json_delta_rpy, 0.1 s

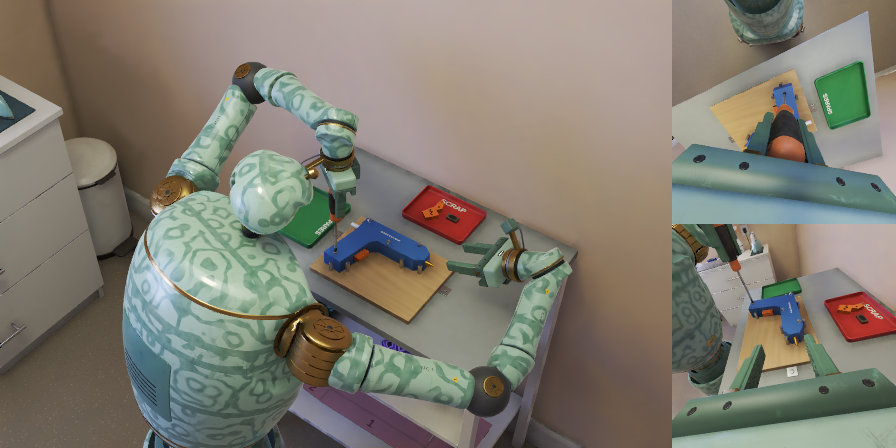R 566 -165 123, -24 88 -41, 96 27 -1, 56. L 408 60 197, 0 0 -100, 36 93 0, 31. Base. Camera -444 -1041 1514, 43 56 -70, 79 -61 0

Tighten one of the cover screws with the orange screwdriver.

{"left": {"position": {"x": -1.1, "y": -0.5, "z": 0.0}, "rotation": {"roll": 0.0, "pitch": 0.0, "yaw": -12.4}, "grip": 0.00}}
